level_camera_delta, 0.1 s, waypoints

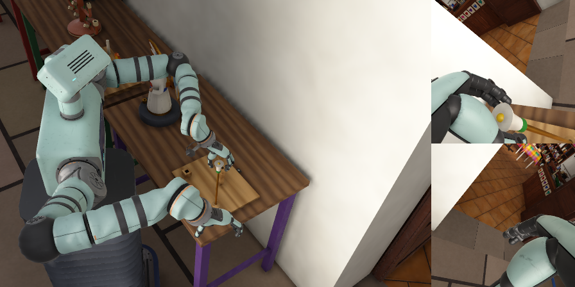R 66 944 585, 0 100 0, 99 0 15, 81, tips 13 -10 103, 18 89 104, 3 90 105. L 88 1157 982, 0 100 0, -100 0 8, 38, tips 12 -14 104, 20 -64 105, 6 -65 105. Base. Camera 1433, 5 73 69, 100 -6 0

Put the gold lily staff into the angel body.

R500500501500500500500 L500505500500499500492t500496500i500505500m500505500 B500500500
